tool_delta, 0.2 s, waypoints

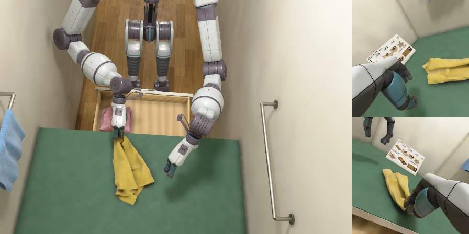R -111 1533 672, -3 94 -35, -10 -35 -93, 0, tips 16 45 153, 30 59 153, 6 66 156. L 149 1424 489, -5 99 -11, 54 12 84, 56, tips 21 -20 153, 30 -96 155, 6 -96 155. Base. Camera 2385, 10 88 46, 99 -11 0

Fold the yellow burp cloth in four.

R500500500500500500500t508530489i498486494m501489494 L518484515497500509499t500500500i500500500m500499500
